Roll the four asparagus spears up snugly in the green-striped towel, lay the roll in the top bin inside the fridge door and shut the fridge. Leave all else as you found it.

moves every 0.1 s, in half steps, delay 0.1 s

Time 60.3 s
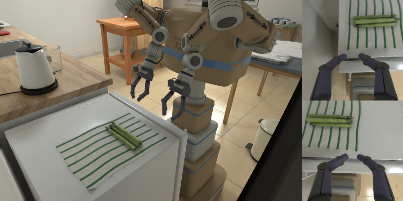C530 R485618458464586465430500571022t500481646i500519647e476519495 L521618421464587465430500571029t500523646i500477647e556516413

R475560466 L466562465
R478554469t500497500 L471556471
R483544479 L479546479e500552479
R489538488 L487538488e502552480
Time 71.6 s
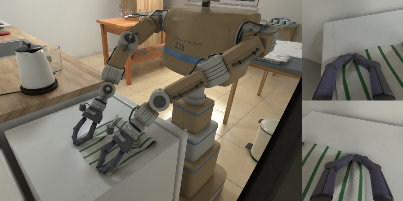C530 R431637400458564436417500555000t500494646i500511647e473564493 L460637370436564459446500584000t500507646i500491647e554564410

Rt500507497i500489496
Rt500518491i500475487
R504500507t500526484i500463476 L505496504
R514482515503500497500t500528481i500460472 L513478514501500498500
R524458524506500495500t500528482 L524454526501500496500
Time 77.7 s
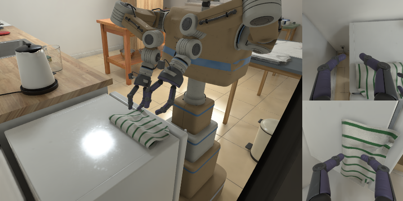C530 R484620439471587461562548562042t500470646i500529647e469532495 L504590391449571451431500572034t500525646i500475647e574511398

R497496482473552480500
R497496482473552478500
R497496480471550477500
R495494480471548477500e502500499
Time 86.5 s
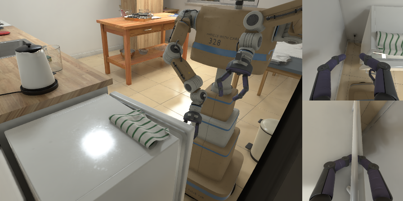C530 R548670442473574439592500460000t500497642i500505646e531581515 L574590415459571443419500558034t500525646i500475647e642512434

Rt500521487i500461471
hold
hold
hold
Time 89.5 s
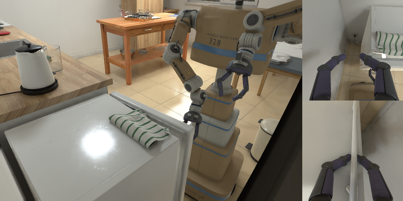C530 R548670442473574439592500460000t500490644i500507647e531581515 L574590415459571443419500559034t500526646i500475647e642512434

Rt500506497i500484492 B496500499
Rt500517491i500470480 B495500499
Rt500526484i500463471 B494499499
Rt500519489i500473480 B493499499
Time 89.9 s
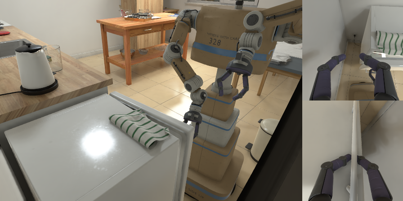C530 R549670443473574439592500460000t500490644i500502644e532581516 L575590416459571443419500559034t500526646i500475647e643511435

Rt500512494i500481489 B492500498
Rt500504498i500490495 B492500498
Rt500498500i500500499 B491499498
Rt500496501i500503501 B490499498
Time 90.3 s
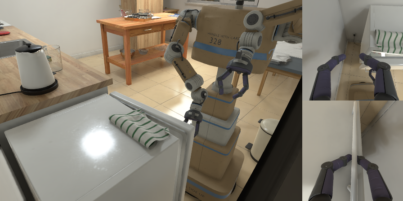C530 R550670446473574439591500460000t500491643i500502644e533581519 L576590419459571443419500559034t500526646i500475647e644511438

B489500498
Rt500502498i500494497 B489500498
Rt500515492i500478486 B489499498
Rt500524486i500466474 B490499498
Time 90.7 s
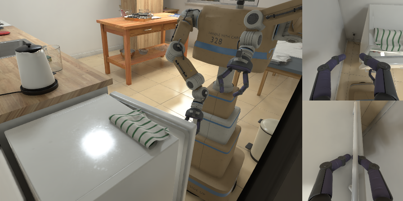C530 R552670450472574439591500459000t500488644i500505645e535581523 L578590423458571443420500560034t500525646i500475647e646511441

Rt500520489i500470478 B490499498
Rt500513494i500478486 B490499498
Rt500506497i500487493 B491500499
Rt500499500i500496498 B492500499
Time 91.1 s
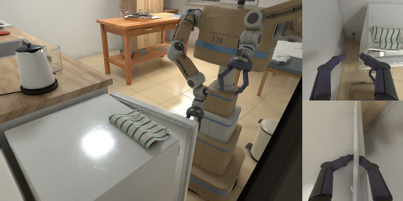C530 R554670455472574439591500458000t500492642i500502643e538581527 L579590427458571444420500560034t500526646i500475647e647512445

Rt500494502i500504502 B493500499
B494499499
B496500499
Rt500509496i500486492 B497500499
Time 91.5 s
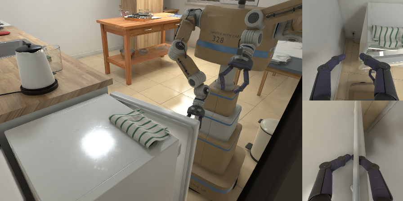C530 R555670457472574439591500458001t500487644i500504645e539581530 L580590429458571444420500560034t500525646i500475647e649512448

Rt500521489i500471480
Rt500525486i500465473
Rt500518490i500473481 B499500500
Rt500511495i500482489 B497500499
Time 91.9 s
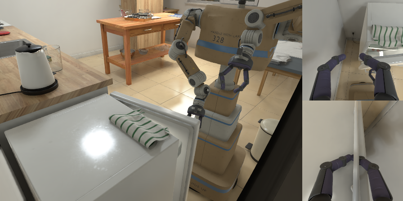C530 R556670458472574439591500458000t500491642i500501643e540581531 L581590430458571444420500560034t500526646i500475647e649512448

Rt500504498i500490495 B495500499
Rt500497501i500500501 B494499499
Rt500494502i500504502 B493499499
Ri500504502 B492500498
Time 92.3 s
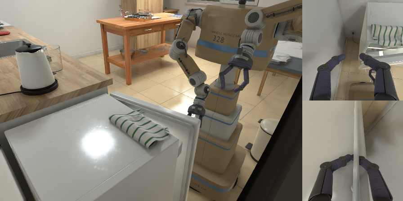C530 R556670459472574439591500458000t500490642i500502643e541581533 L581590431458571444420500561034t500525646i500475647e650511450

Rt500499500i500500499 B491500498
Rt500513494i500482489 B490499498
Rt500524487i500468477 B490499498
Rt500523487i500467475 B489499498
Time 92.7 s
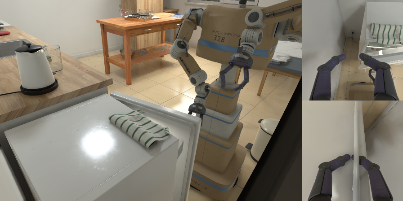C530 R558670463471574439590500457000t500488643i500503644e543581536 L583590435457571444421500561034t500525646i500475647e651511453

Rt500517491i500474482 B490500498
Rt500510495i500483489 B490500498
Rt500503498i500491495 B491499498
Rt500497501i500501501 B492499499
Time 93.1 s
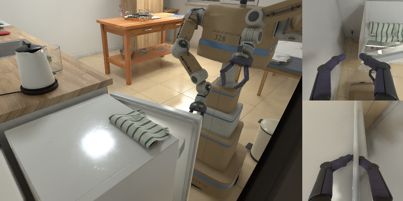C530 R560670467471574440590500457000t500491642i500501643e545581540 L584590439457571444421500561034t500526646i500475647e653511456

Rt500494502i500505503 B493500499
B494500499
Rt500500501i500499500 B495500499
Rt500514494i500481489
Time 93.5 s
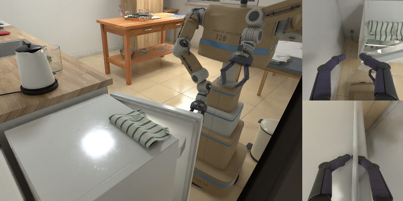C530 R561670470471574440590500456003t500486644i500505645e547581543 L586590442457571445421500562034t500526646i500475647e655512459

Rt500524487i500467476
Rt500523486i500467474 B499499500
Rt500516492i500476483 B498499499
Rt500509495i500484490 B496500499
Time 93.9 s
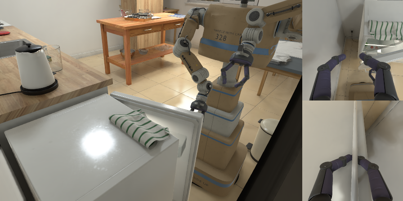C530 R561670471471574440590500456000t500491642i500501643e547581544 L586590442457571445421500562034t500525646i500475647e655512459

Rt500502499i500493496 B494500499
Rt500496501i500502501 B493500499
Rt500494502i500505502 B492500499
B491499498
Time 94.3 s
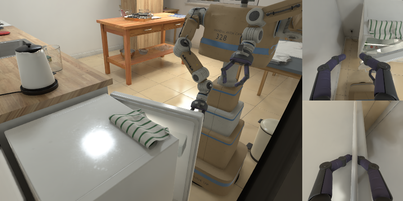C530 R562670473470574440590500456000t500489642i500502643e548581546 L587590445456571445422500562034t500525646i500475647e656511461

Rt500503499i500496498 B490499498
Rt500516493i500478487 B490499498
Rt500526486i500465474 B490500498
B490500498
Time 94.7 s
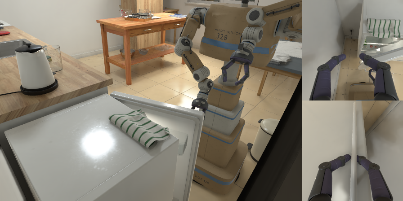C530 R564670477470574440590500456000t500490642i500502643e550581550 L589590448456571445422500562034t500526646i500475647e658511464

Rt500515492i500476483 B490499498
Rt500508496i500484490 B490499498
Rt500502499i500493496 B491500498
Rt500495501i500502501 B493500499
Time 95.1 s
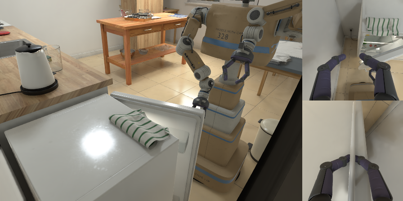C530 R566670481470574440589500455000t500491642i500501643e553581554 L590590452456571445422500563034t500526646i500475647e659512468

Rt500499501i500498500 B495499499
Rt500508497i500487493 B496499499
Rt500510497 B497500499
Rt500511496i500484491
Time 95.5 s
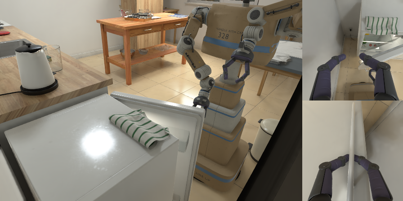C530 R567670483470574440589500455000t500488643i500503644e554581556 L591590454456571445423500563034t500526646i500475647e661512470

Rt500509497i500486493
Rt500509497 B499500500
hold
Rt500510497
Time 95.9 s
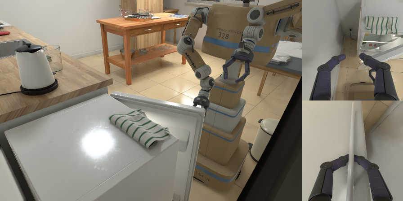C530 R567670483470574440589500455000t500490643i500501644e554581557 L591590455456571445423500563034t500525646i500475647e661512470

Ri500485492 B498499500
B497498499
B495497499
Rt500513494i500480489 B494496499
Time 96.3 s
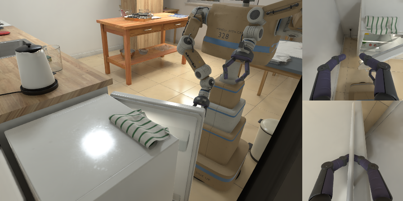C530 R567670484469574440589500455000t500491644i500502644e555581558 L592590455456571446423500563034t500525646i500475647e661511471

B494496499
B493496498
Rt500510496i500483491 B492495498
B491495498
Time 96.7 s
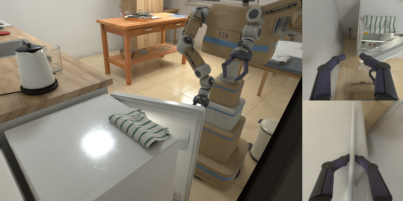C530 R568670488469574440589500454000t500491644i500502645e555581561 L592590459455571446423500564034t500526646i500475647e661511474

Rt500512494i500480488 B491495498
Rt500516492i500476484 B491494497
Rt500518490i500472481 B491494497
Rt500521488i500468477 B492495498
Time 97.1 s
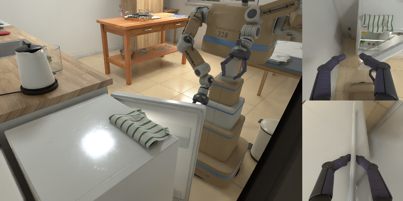C530 R568670493469574441589500454000t500491644i500502645e555581566 L592590464455571446423500564034t500525646i500475647e661511478

Rt500523486i500465474 B492495498
Rt500524485i500464472 B492495498
Rt500521487i500467475 B493496498
Rt500515491i500475483 B494497499
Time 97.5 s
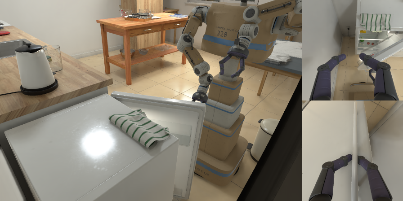C530 R568670497468574441588500453000t500492644i500502645e556581571 L591590468455571446424500565034t500525646i500475647e661512482

Rt500508495i500484490 B495497499
Rt500501499i500493496
Rt500496501i500501500 B498499499
hold
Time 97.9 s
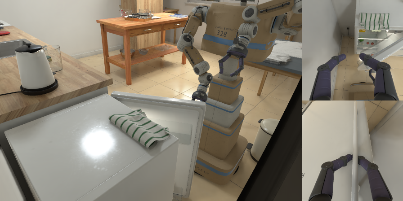C530 R568670500468574441588500453000t500491644i500502645e556581574 L591590471454571446424500565034t500526646i500475647e661512484

Rt500498500i500501500 B499499500
Rt500503498i500495497 B498499500
Rt500514493i500479487 B497498499
Rt500523486i500467475 B496497499
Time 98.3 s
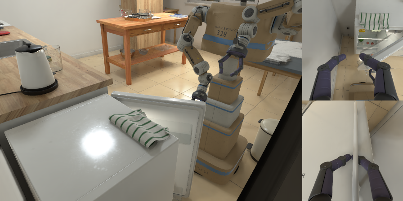C530 R568670501468574441588500453000t500488644i500504645e556581574 L591590471454571447424500565034t500525646i500475647e661512485

Ri500469476 B494496499
Rt500514492i500477485 B493496498
Rt500507496i500486491 B492495498
Rt500500499i500495497 B492495498
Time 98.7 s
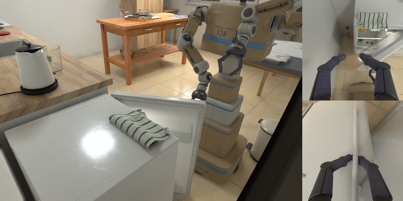C530 R568670504468574441588500452000t500491642i500501644e557581578 L591590474454571447424500565034t500526646i500475647e661511488

Rt500495502i500504502 B491495498
B491495498
Rt500497501 B491495498
Rt500508496i500488493 B492495498
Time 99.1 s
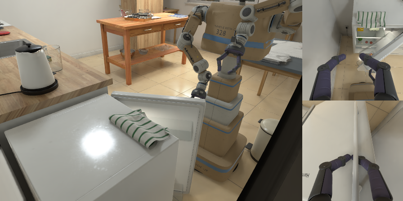C530 R568670509467574441588500452001t500487644i500504645e557581582 L591590479454571447425500566034t500526646i500475647e661511492

Rt500520490i500472481 B493495498
Rt500525486i500465473 B493496498
Rt500518491i500474482 B494496498
R501496502t500510495i500482489 B495497499
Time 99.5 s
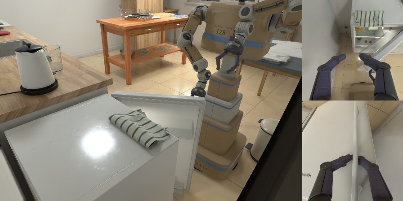C530 R568670513467574442587500451000t500491642i500501643e558581587 L591590483454571447425500566034t500526646i500475647e661512496

Rt500503498i500491495 B496498499
Rt500497501i500500501
Rt500495502i500504502
B499499500
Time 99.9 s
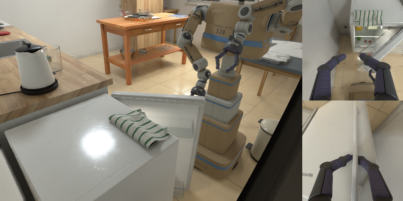C530 R568670515467574442587500451000t500490642i500502644e558581589 L591590485453571447425500567034t500526646i500475647e661512498

Rt500499500i500501500 B498498500
Rt500512494i500483490 B496498499
Rt500523488i500469478 B495497499
Rt500523486i500466473 B494496498
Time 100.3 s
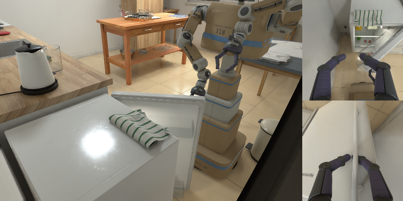C530 R568670516467574442587500451000t500489643i500504645e558581590 L591590486453571447425500567034t500525646i500475647e661511499

Rt500517490i500473480 B493495498
Rt500510495i500481488 B492495498
Rt500503498i500489494 B491495498
Rt500497501i500499499 B491495498
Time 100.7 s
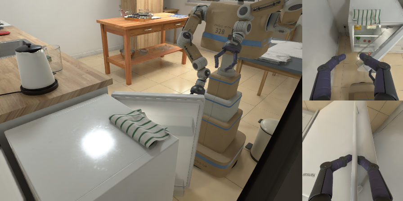C530 R568670519467574442587500450000t500492641i500502643e559581594 L591590489453571448426500567034t500525646i500475647e661511502

Rt500494502i500504502 B491495498
Rt500495502i500505502 B491495498
Rt500497501i500502501 B492495498
Rt500511495i500483490 B493495498
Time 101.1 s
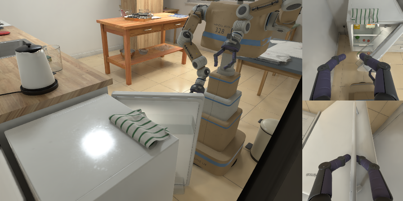C530 R569670525466574442587500450002t500486643i500505645e560581599 L591590495453571448426500567034t500525646i500475647e661511506

Rt500523488i500468477 B494496498
Rt500525486i500465473 B495497499
Rt500518491i500473481 B496498499
Rt500511495i500481489
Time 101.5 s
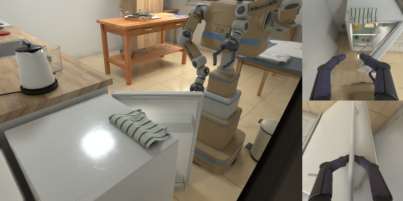C530 R569670528466574442586500449000t500491641i500501643e560581602 L591590498452571448427500568034t500525646i500475647e661512509

Rt500504498i500490495
Rt500512494i500480487
Rt500511495i500481489
Rt500515494i500477486
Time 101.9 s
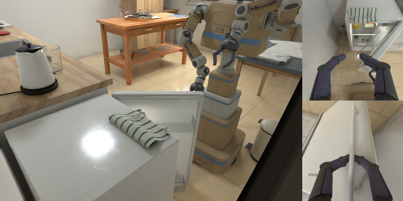C530 R569670529466574442586500449000t500490642i500502643e560581603 L591590499452571448427500568034t500525646i500475647e661512510

Rt500518492i500473483
Rt500520490i500470479
Rt500523487i500466474
hold
Rt500517491i500472481
Rt500511495i500480489
R500496506t500504498i500489495
R498496520t500497501i500499500
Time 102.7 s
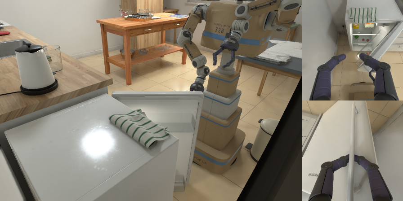C530 R569670529466574442586500449000t500492643i500502644e560581603 L591590499452571448427500568034t500526646i500475647e661512510

R493498538500498500500t500496501i500502501
R490500547t500505497i500489493
R489498553500498500500t500516492i500477484
R485498564500498500500t500522488i500468476
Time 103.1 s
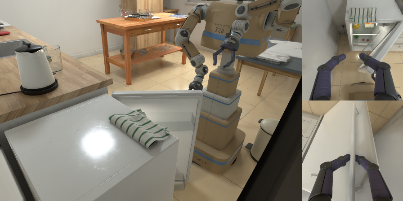C530 R568670535467574442587500450000t500489643i500503645e555581606 L591590499452571448427500568034t500525646i500475647e661512510

R479498579500496500500t500523487i500466474
R475498586501496498500
R474498588501496498500e446482543
R467500592502492501500t500521488e445484553
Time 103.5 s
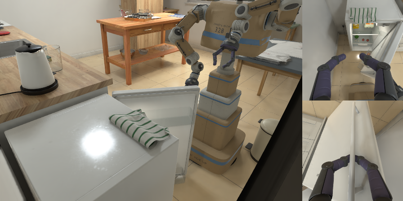C530 R564670550468575441588500452000t500494642i500501644e544578613 L591590499452571448427500568034t500526646i500475647e661512510

R461498597502488501500i500466474e445480559
R456500600500486500500i500465473e445484576
R451500598501484498500t500522488e445502609
R447498595500480500500e448506635
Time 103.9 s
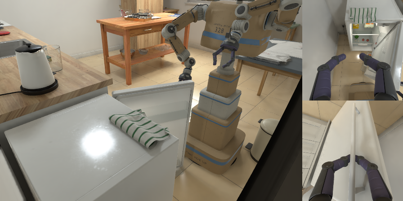C530 R555670570473575440591500459000t500494642i500501645e533574626 L591590499452571448427500568034t500525646i500475647e661511510

R444498592498474501500e460498638
R438498590498472501500i500464472e471484637
R435498589500474500500e482474632
R432500584500474500500e495470619
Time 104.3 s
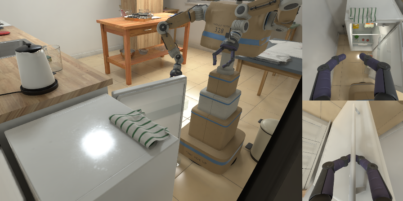C530 R543670589483576437597500474000t500494643i500503646e524573654 L591590499452571448427500568034t500525646i500475647e661512510

R429500581500474500500i500463471e505472606
R425498578502474501500e510476588
R425500572502474501500e513482570
R425500566502476501500e513492550
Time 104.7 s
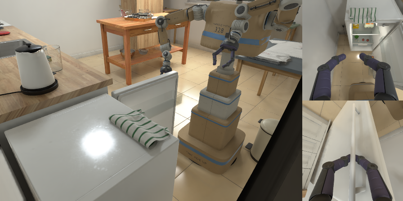C530 R528670605495576435600500492000t500494643i500501645e524567677 L591590499452571448427500568034t500525646i500475647e661512510

R428498562502478501500e511496534
R429498557502480501500t500522487e506502516
R436500548502482501500
R442500543502484501500i500464471
